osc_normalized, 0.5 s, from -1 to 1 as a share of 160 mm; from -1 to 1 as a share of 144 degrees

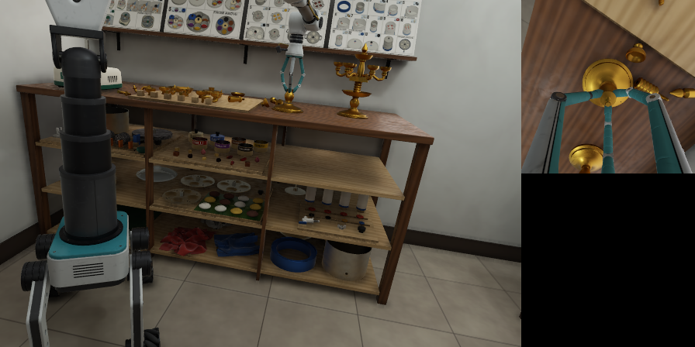R 280 -825 894, 1 0 -100, 87 -49 1, 19, tips 0 -16 199, 13 8 199, -14 8 199. Base. Camera -1129 -148 1016, 87 -36 -33, -34 -93 10

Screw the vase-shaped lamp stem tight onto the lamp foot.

[0.003, -0.006, 0.001, -0.003, -0.001, 0.122, 0.72, 0.000, -0.201, 0.077, 0.241, 0.137, 0.126, -0.247, 0.148, 0.126, 0.000, 0.000, 0.000]
